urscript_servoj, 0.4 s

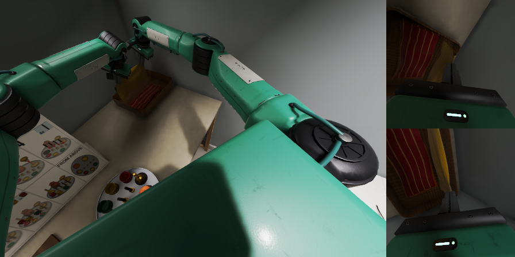R joints 86 12 -82 31 -91 65 -105, 905 -167 932, 37 24 -90, 76 48 44, 2. L joints 93 -2 -101 50 -107 82 -164, 797 -8 934, 37 24 -90, 55 72 42, 2. Torso joints 584. Base. Head -32 57. Camera 117 -38 1361, 46 -29 -84, -53 -85 0
servoj([1.5095, 0.2115, -1.4339, 0.5404, -1.5922, 1.1371, -1.8326]) # right
rq_move(251) # right
servoj([1.6252, -0.0316, -1.7571, 0.8805, -1.8758, 1.4277, -2.8644]) # left
rq_move(251) # left
set_torso([0.584])
set_base([0.000, 0.000, 0.0000])
set_head([-0.5547, 0.9962])

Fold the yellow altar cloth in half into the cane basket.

servoj([1.4914, 0.1332, -1.4127, 0.3880, -1.5730, 1.0968, -1.9226]) # right
rq_move(255) # right
servoj([1.6016, -0.0368, -1.7747, 0.8445, -1.9002, 1.3866, -2.8610]) # left
rq_move(255) # left
set_base([0.000, 0.000, 0.0005])
